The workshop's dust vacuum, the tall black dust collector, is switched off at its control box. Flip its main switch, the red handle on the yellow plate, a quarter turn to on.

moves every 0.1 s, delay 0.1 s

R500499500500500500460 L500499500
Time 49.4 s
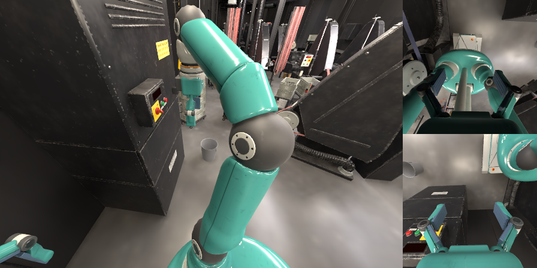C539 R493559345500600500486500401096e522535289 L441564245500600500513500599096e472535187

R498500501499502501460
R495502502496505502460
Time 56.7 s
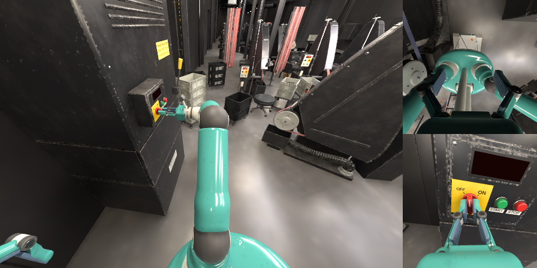C539 R447588406401500513513489598011e508555334 L441564245500600500513500599096e472535187

R500499500454500506500
R500499500459500505500
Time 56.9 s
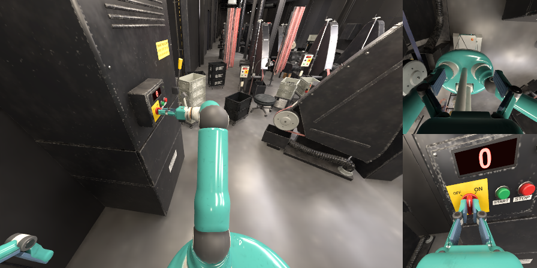C539 R447588406401499513513524596011e508555334 L441564245500600500513500599096e472535187

R500499500465499504500
R500499500476499503500
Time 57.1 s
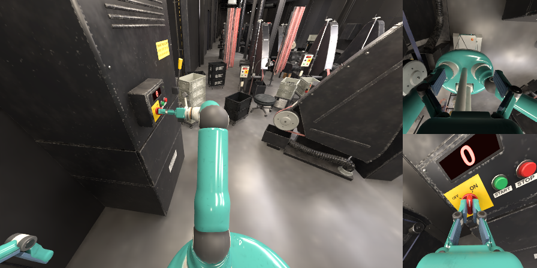C539 R447589406401499513511553584011e508555334 L441564245500600500513500599096e472535187

R500499500486500501500
R500499500494500500500
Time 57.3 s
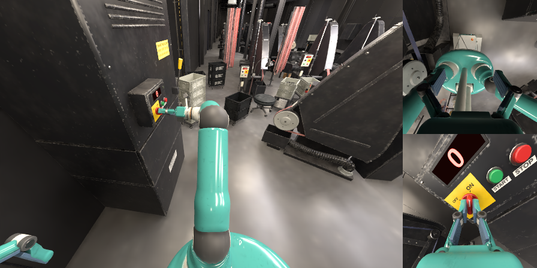C539 R447589406401499513509569572011e508555334 L441564245500600500513500599096e472535187

hold
hold
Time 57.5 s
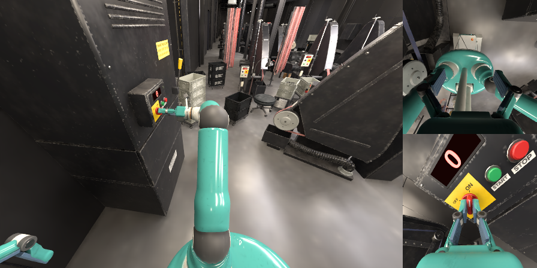C539 R447588406401500513509571570011e508555334 L441564245500600500513500599096e472535187

R500499500497500500518
hold
hold
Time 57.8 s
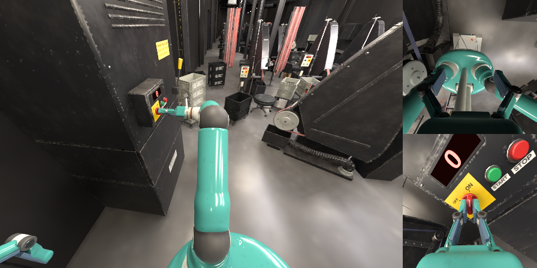C539 R447588406401500514509571569011e508555334 L441564245500600500513500599096e472535187

hold
hold
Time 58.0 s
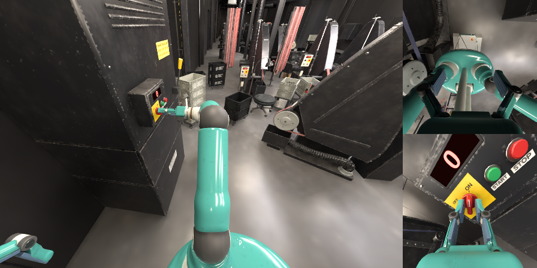C539 R447589406401500514509573568028e508555334 L441564245500600500513500599096e472535187

hold
R506498499500500500540
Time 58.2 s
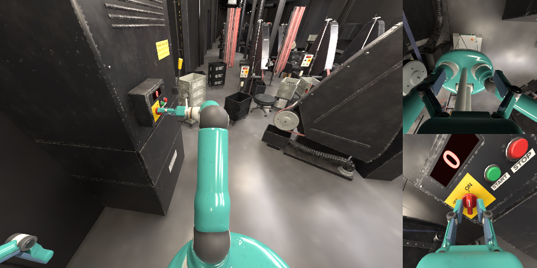C539 R447589406401500513509573568029e508555334 L441564245500600500513500599096e472535187

R516498498500500500540
R529499496500500500540
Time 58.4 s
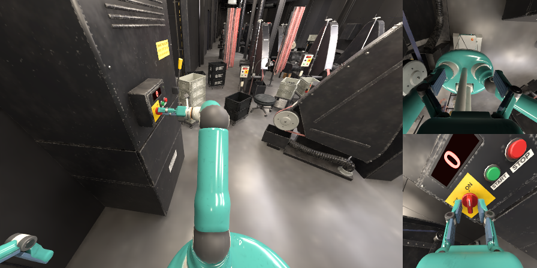C539 R449588405401500513509573568039e508555334 L441564245500600500513500599096e472535187

R541499495500499500540
R547499494500499500537
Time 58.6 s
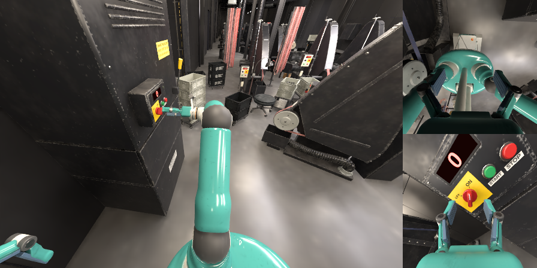C539 R456588404401500513509573568065e510554333 L441564245500600500513500599096e472535187

R548500493
R541499494
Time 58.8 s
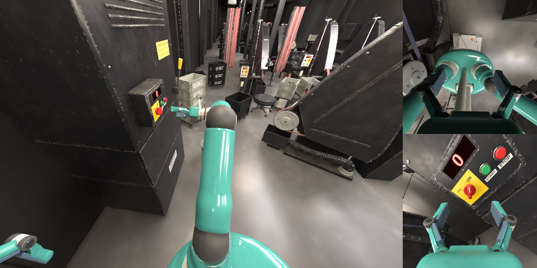C539 R466588403401500513509573568093e513554333 L441564245500600500513500599096e472535187

R530499496
R517499498
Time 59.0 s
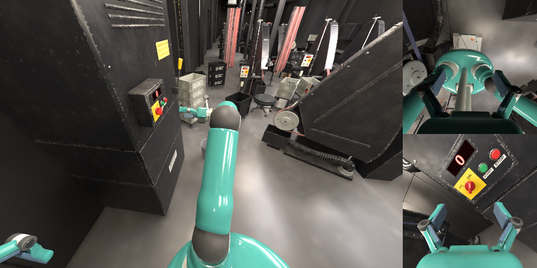C539 R473588402401500513509573568096e516555333 L441564245500600500513500599096e472535187

hold
R501499500
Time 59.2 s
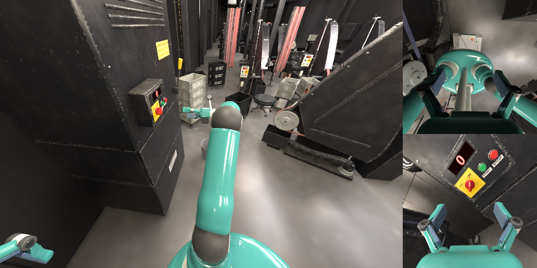C539 R478588401401500513509573568096e518555333 L441564245500600500513500599096e472535187

hold
hold
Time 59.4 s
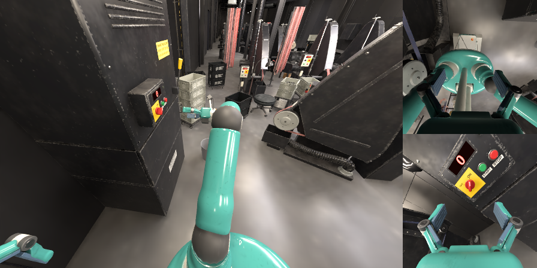C539 R478588402401500513509573568096e518555333 L441564245500600500513500599096e472535187

hold
hold
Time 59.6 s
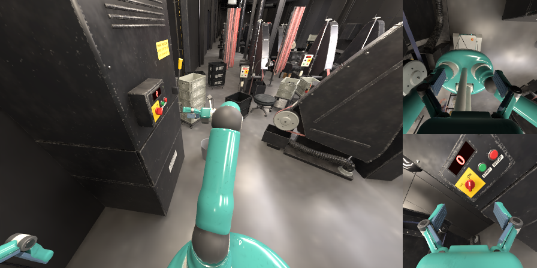C539 R478588402401500513509573568096e518555333 L441564245500600500513500599096e472535187

hold
hold
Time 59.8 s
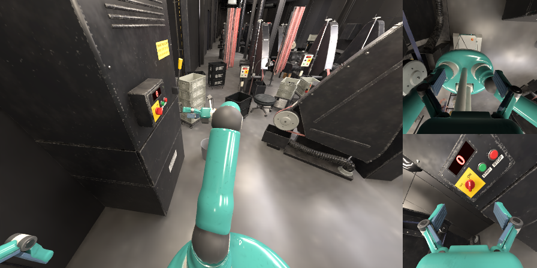C539 R478588402401500513509573568096e518555333 L441564245500600500513500599096e472535187

hold
hold
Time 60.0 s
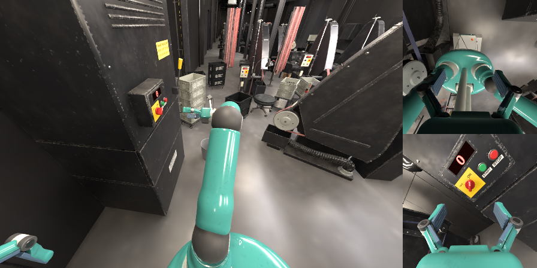C539 R478588402401500513509573568096e518555333 L441564245500600500513500599096e472535187

done
